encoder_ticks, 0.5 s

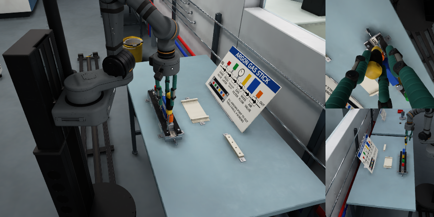R joints -27 47 -8 137 -15 58 -150, 391 3 219, 1 0 -100, -91 -41 -1, 38. Torso joints 788. Base. Camera 384 -911 846, -1 81 -59, 100 1 0
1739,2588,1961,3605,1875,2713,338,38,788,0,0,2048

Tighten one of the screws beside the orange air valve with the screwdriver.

1675,2667,1992,3583,1867,2709,824,28,788,0,0,2048
